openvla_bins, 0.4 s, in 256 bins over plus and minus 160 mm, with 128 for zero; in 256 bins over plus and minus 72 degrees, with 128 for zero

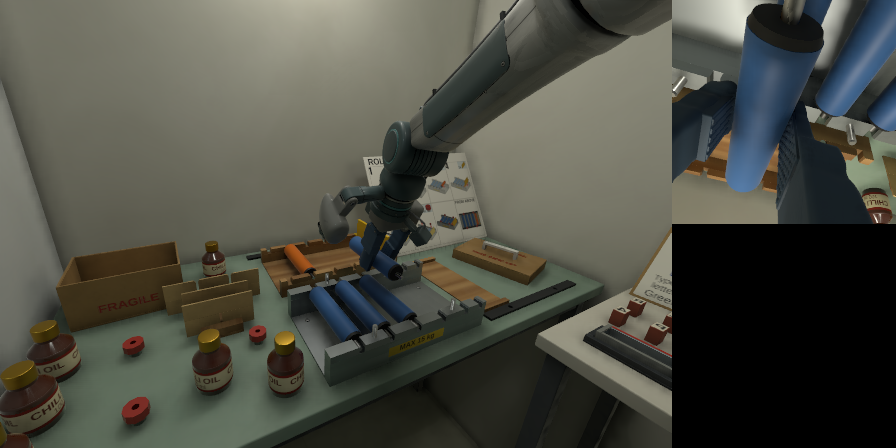R 64 75 599, -21 74 64, -89 13 -44, 33. Base. Camera 377, 3 -94 -34

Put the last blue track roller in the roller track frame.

177 157 115 127 129 128 70 128 128 128
